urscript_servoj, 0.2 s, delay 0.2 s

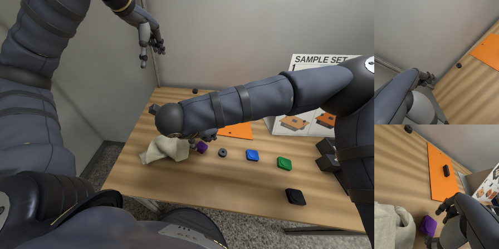R joints 108 -7 -99 109 82 -106 131, 378 68 41, -4 -13 -99, 93 -36 1, 30, tips 15 16 124, 15 78 125, 6 43 74, -10 40 66, -22 39 59. L joints 103 58 -59 108 81 -104 46, 493 279 267, 0 0 -100, -100 0 0, 96, tips 15 12 123, 21 -106 124, 4 -106 125, -13 -107 122, -28 -104 102. Torso joints 566. Base. Head 20 49. Camera 124 27 425, 62 23 -75, 34 -94 0
servoj([1.8860, -0.1191, -1.7243, 1.9069, 1.4242, -1.8466, 2.2944]) # right
rq_move(175) # right
set_thumb([0.015, 0.016, 0.124]) # right
set_index([0.015, 0.078, 0.125]) # right
set_middle([0.006, 0.043, 0.074]) # right
set_ring([-0.010, 0.040, 0.066]) # right
set_little([-0.022, 0.039, 0.059]) # right
servoj([1.8059, 1.0140, -1.0335, 1.8899, 1.4210, -1.8085, 0.8004]) # left
rq_move(0) # left
set_thumb([0.015, 0.012, 0.123]) # left
set_index([0.021, -0.106, 0.124]) # left
set_middle([0.004, -0.106, 0.125]) # left
set_ring([-0.013, -0.107, 0.122]) # left
set_little([-0.028, -0.104, 0.102]) # left
set_torso([0.566])
set_base([0.000, 0.000, 0.0000])
set_head([0.3499, 0.8482])

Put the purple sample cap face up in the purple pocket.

servoj([1.8158, -0.1254, -1.7437, 1.9060, 1.3592, -1.8622, 2.3088]) # right
rq_move(196) # right
set_thumb([0.015, 0.021, 0.124]) # right
set_index([0.015, 0.072, 0.125]) # right
set_ring([-0.010, 0.040, 0.067]) # right
set_little([-0.021, 0.039, 0.059]) # right
servoj([1.8079, 1.0123, -1.0331, 1.8868, 1.4218, -1.8107, 0.7992]) # left
set_torso([0.565])
